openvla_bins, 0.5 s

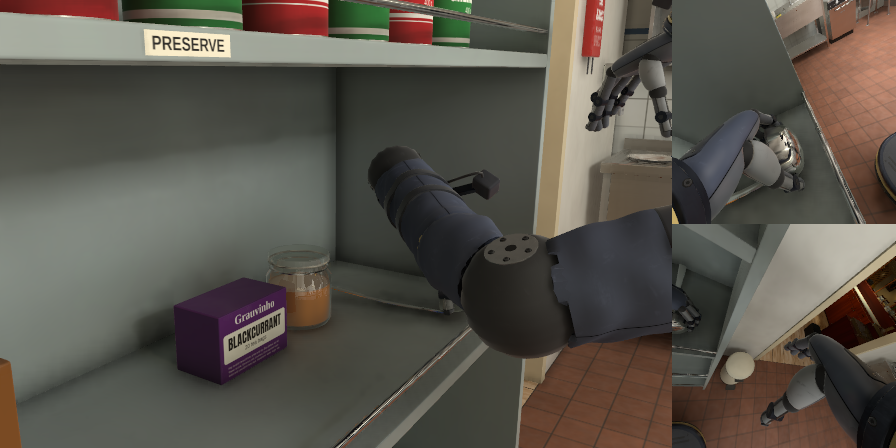R 429 -144 923, 0 97 24, -53 -20 82, 96, tips 15 -12 123, 21 106 124, 4 106 125, -13 107 122, -28 104 102. L 172 94 893, 20 95 23, -43 30 -85, 69, tips 15 0 125, 21 -83 125, 4 -85 126, -12 -78 121, -27 -80 109. Camera 339, 0 -97 -24

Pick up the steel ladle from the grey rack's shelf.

128 128 128 128 128 128 255 128 128 128 128 128 128 128 128 128 128 128 128 128 128 128 129 128 127 173 138 114 144 128 128 128 128 128 128 128 128 128 128 128 128 128 128 128
